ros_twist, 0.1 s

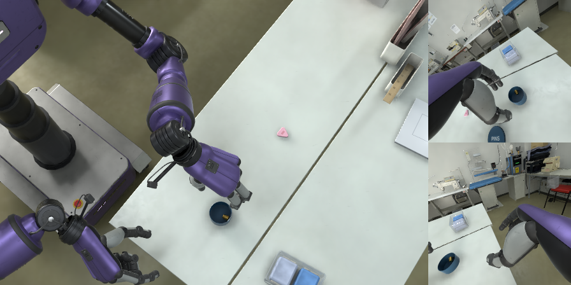R 798 -87 136, 44 58 -68, 80 -61 0, 68, tips 27 17 218, 27 147 219, 11 76 130, -17 70 116, -37 69 104. L 845 211 129, 2 1 -100, -96 -27 -2, 97, tips 26 -20 218, 42 -144 220, 11 -143 219, -17 -70 116, -37 -68 104. Camera 1113 -90 1666, -24 27 -93, 78 63 -2

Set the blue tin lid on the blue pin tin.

right_twist: {linear: {x: 0.000, y: 0.000, z: 0.000}, angular: {x: 0.00, y: 0.00, z: 0.00}}
right_gripper: {position: 0.068}
right_thumb: {thumb_x: 0.000, thumb_y: 0.000, thumb_z: 0.000}
right_index: {index_x: 0.000, index_y: 0.000, index_z: 0.000}
right_middle: {middle_x: 0.000, middle_y: 0.000, middle_z: 0.000}
right_ring: {ring_x: 0.000, ring_y: 0.000, ring_z: 0.000}
right_little: {little_x: 0.000, little_y: 0.000, little_z: 0.000}
left_twist: {linear: {x: -0.113, y: 0.120, z: -0.024}, angular: {x: 0.04, y: 0.02, z: -0.07}}
left_gripper: {position: 0.106}
left_thumb: {thumb_x: 0.000, thumb_y: 0.000, thumb_z: 0.000}
left_index: {index_x: 0.000, index_y: 0.000, index_z: 0.000}
left_middle: {middle_x: 0.000, middle_y: 0.000, middle_z: 0.000}
left_ring: {ring_x: 0.000, ring_y: 0.000, ring_z: 0.000}
left_little: {little_x: 0.000, little_y: 0.000, little_z: 0.000}
